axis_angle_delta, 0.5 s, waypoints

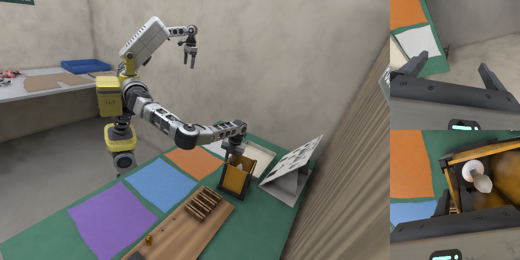R 464 -441 971, 0 0 -100, 60 -80 0, 22. L 453 190 1312, 0 0 -100, 0 100 0, 110. Base. Camera -99 -1059 1596, 41 76 -50, 91 -41 13

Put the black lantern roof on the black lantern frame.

right position: -0.1 -0.1 2.9; rotation: 0.83 -0.56 0.07 0.2; gripper: 5.3
left position: 0.0 0.0 0.0; rotation: 0.26 0.97 0.06 0.1
